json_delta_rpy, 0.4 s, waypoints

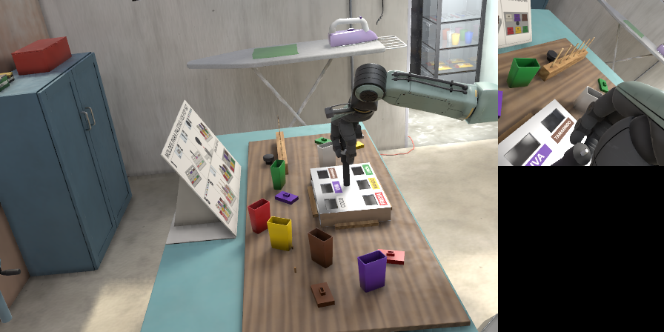R 572 -273 154, -1 0 -100, -1 -100 0, 29, tips 19 31 148, 31 80 150, 8 78 149, -14 52 67. Base. Camera 986 843 724, -12 -89 -44, -97 19 -12

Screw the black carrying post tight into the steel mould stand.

{"arm": {"position": {"x": -2.0, "y": 0.4, "z": 0.0}, "rotation": {"roll": 0.1, "pitch": -0.6, "yaw": 33.5}, "thumb": {"thumb_x": 0.2, "thumb_y": -0.7, "thumb_z": 0.0}, "index": {"index_x": 0.0, "index_y": 1.0, "index_z": 0.0}, "middle": {"middle_x": 0.0, "middle_y": 2.4, "middle_z": 0.0}, "ring": {"ring_x": 0.3, "ring_y": -3.3, "ring_z": 11.3}}, "base": {"forward": -0.3, "left": 0.0, "turn_left": 0.0}}
